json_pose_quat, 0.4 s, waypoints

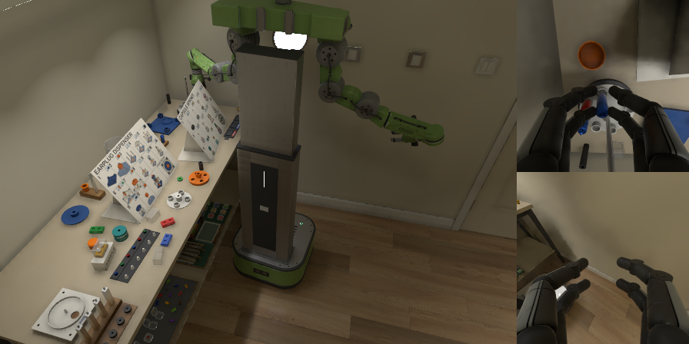R 264 -546 155, 67 51 -54, 60 -80 0, 40, tips 18 -28 147, 18 28 146, -18 28 146, -18 -28 147. L 340 625 112, 0 0 -100, -99 -14 0, 15, tips 18 16 146, 18 -15 146, -18 -16 147, -18 15 147. Base. Camera -1353 -460 1150, 71 29 -64, 37 -93 -1
{"right": {"position": [0.264, -0.546, 0.155], "rotation": [0.153, -0.831, -0.280, -0.456], "gripper": 0.040, "thumb": [0.018, -0.028, 0.147], "index": [0.018, 0.028, 0.146], "middle": [-0.018, 0.028, 0.146], "ring": [-0.018, -0.028, 0.147]}, "left": {"position": [0.340, 0.625, 0.112], "rotation": [0.001, -0.755, 0.656, 0.000], "gripper": 0.015, "thumb": [0.018, 0.016, 0.146], "index": [0.018, -0.015, 0.146], "middle": [-0.018, -0.016, 0.147], "ring": [-0.018, 0.015, 0.147]}, "base": [0.000, 0.000, 0.000]}

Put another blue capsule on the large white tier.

{"right": {"rotation": [0.153, -0.831, -0.280, -0.455], "index": [0.018, 0.029, 0.146], "ring": [-0.018, -0.028, 0.146]}, "left": {"position": [0.341, 0.625, 0.104], "rotation": [-0.001, -0.755, 0.656, 0.003], "thumb": [0.018, 0.015, 0.146], "middle": [-0.018, -0.009, 0.144], "ring": [-0.018, 0.006, 0.144]}}
